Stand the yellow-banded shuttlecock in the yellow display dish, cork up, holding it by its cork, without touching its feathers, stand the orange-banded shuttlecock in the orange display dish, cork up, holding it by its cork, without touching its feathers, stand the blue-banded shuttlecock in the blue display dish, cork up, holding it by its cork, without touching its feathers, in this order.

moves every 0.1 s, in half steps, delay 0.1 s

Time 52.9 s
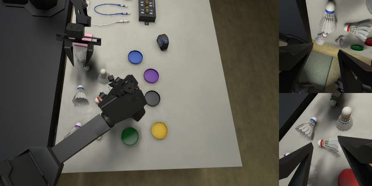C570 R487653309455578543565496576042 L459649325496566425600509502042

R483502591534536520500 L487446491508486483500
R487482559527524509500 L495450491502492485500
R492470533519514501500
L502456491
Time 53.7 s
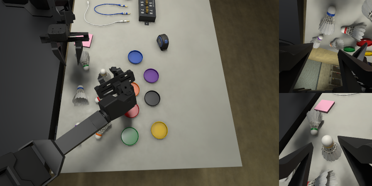C570 R484659327459560568583494555042 L455646325509575435599501514042

R487506520504500499500
R482522525502500499500
R479532530
R481524530501500498500
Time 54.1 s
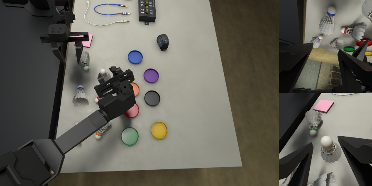C570 R484662328460560569584494554042 L455646325509575434599501514042

R485510529505500495500
R490498525
R493496520
L502460491
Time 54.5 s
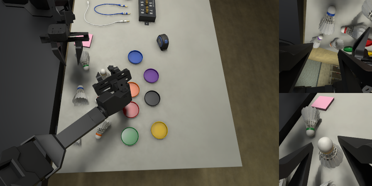C570 R482667332460561569584493554042 L455646325509575434599501514042

hold
hold
hold
R499476511505498497480
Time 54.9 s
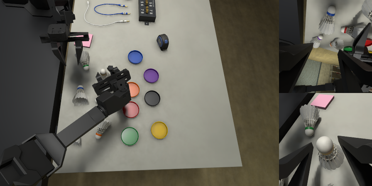C570 R481669332460561568584494554042 L455646324509575434599501514042

hold
hold
R499476511505498497493
hold
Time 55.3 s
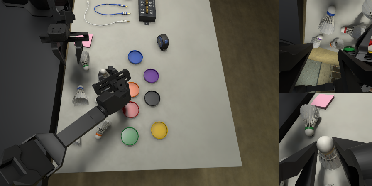C570 R481669332460561568584494554025 L455646324509575434599501514042

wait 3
R504452507509500495500
R509428502511502493500
R516398498513504488500
R522366490517504485500
R534336479522508480500
R543320466523512479500
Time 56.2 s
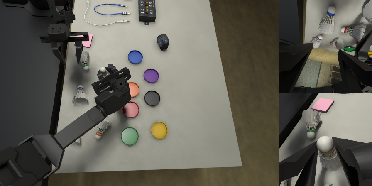C570 R482663332462560570584491554025 L455646324509575434599501514042

R554316453523522479500
R566318443523530479500
R576328434522540482500
R583340424521546484500
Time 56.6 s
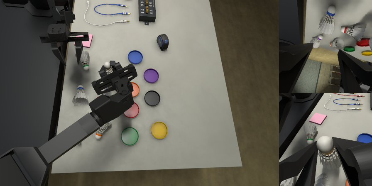C570 R489642326473557578587479545025 L455645324509575434599501514042

R593358413519550487500
R600376403518554489500
R609400395517556493500
R613426389515556496500
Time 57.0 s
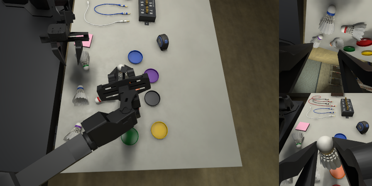C570 R503625314497552586594472520025 L455645324509575434599501514042

R617468386511556501500
R617506388508554506500
R612532392505554511500
R605546398504552514500
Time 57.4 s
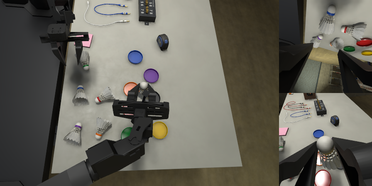C570 R521623297522549584596474490025 L455645324509575434599501514042

R597570406503548518500
R589590414501542518500
R579602425499534519500
R570604436498526517500
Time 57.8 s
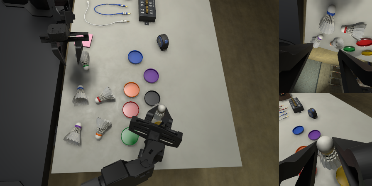C570 R537634282539551577592482465025 L455645324509575434599501514042

R556598452498518515500
R543578466499512511500
R532548481500508506500
R522524490
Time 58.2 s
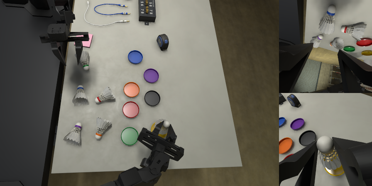C570 R545654273541558570589491456025 L455645324509575434599501514042

R517500495502504499500
hold
hold
hold
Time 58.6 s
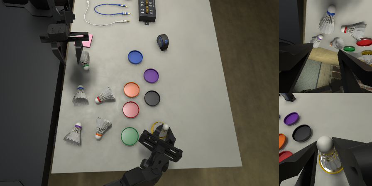C570 R546661272539560569589494454025 L455645324509575434599501514042

R504466501504502491500
R497464505504500491500
R493482504502500493500
R493492506501500496500
R498488507
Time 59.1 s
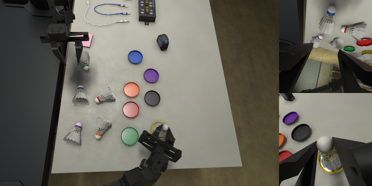C570 R546663272540560569589494454025 L455645324509575434599501514042

hold
hold
hold
R502484501
R503490497503500497500
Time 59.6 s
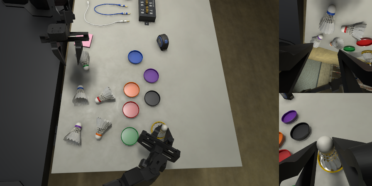C570 R546664272540560569588494454025 L455645324509575434599501514042

R505498497
R505504495
R507504494
R507502494
